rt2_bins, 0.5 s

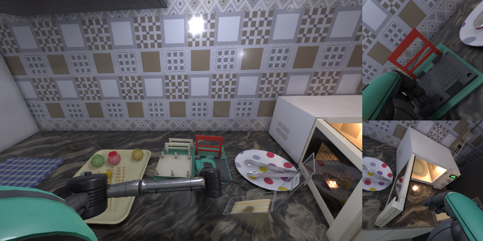R 427 -204 396, 0 0 -100, 100 0 0, 96, tips 15 -12 123, 21 106 124, 4 106 125, -13 107 122, -28 104 102. L 541 245 29, 24 28 -93, -85 -40 -34, 24, tips 15 -27 124, 21 -66 126, 4 -66 125, -12 -67 122, -28 -69 109. Base. Head 34 23. Camera 102 52 517, 74 52 -43, 56 -83 -3

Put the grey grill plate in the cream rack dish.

0 128 128 128 128 128 128 0 128 128 128 128 128 128 128 128 128 128 128 128 128 128 128 128 128 123 128 128 128 205 128 126 128 128 132 128 128 131 128 128 131 128 128 131 128 128 128 128 128 128
